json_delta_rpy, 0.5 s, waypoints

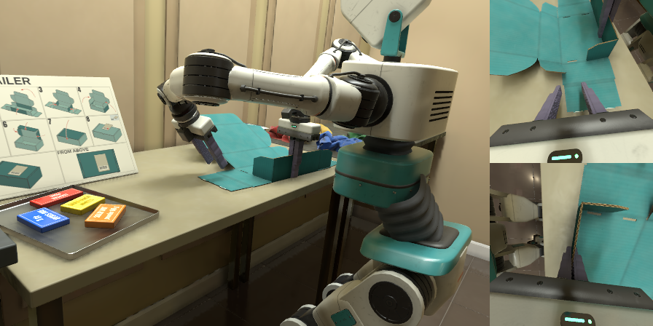R 306 25 15, 1 0 -100, 100 -7 1, 2. L 453 224 50, -4 -61 -79, -100 6 1, 51. Base. Camera -286 968 334, 62 -74 -26, -75 -66 8

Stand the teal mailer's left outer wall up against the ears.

{"right": {"position": {"x": -1.5, "y": -1.3, "z": -15.0}, "rotation": {"roll": 0.1, "pitch": 0.8, "yaw": 0.4}, "grip": 0.00}, "left": {"position": {"x": 104.7, "y": -4.5, "z": -22.9}, "rotation": {"roll": -0.1, "pitch": -0.5, "yaw": 0.1}, "grip": 1.00}, "base": {"forward": 0.1, "left": 0.0, "turn_left": 0.0}}
